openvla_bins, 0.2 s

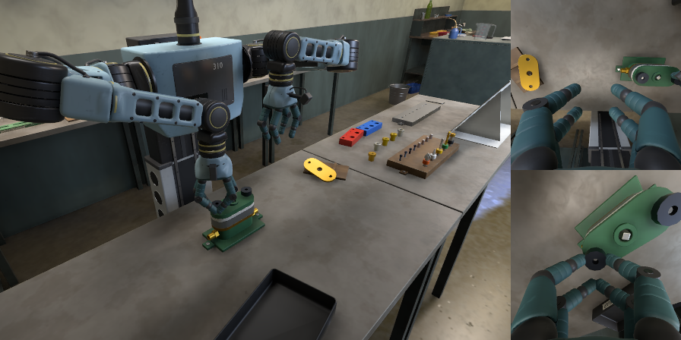R -92 87 736, 2 92 39, 99 -6 9, 21, tips 19 -19 130, 19 18 131, -19 5 126, -19 -5 126. L 65 -96 822, 2 87 49, -72 35 -60, 38, tips 19 27 131, 19 -27 131, -19 -27 131, -19 27 131. Base. Camera 554, -2 -87 -49

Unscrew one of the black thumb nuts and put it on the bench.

131 128 129 127 96 110 17 128 113 135 128 150 140 128 140 135 128 116 135 128 128 128 128 128 128 87 128 128 128 128 128 128 128 128 128 128 128 128 128 128 128
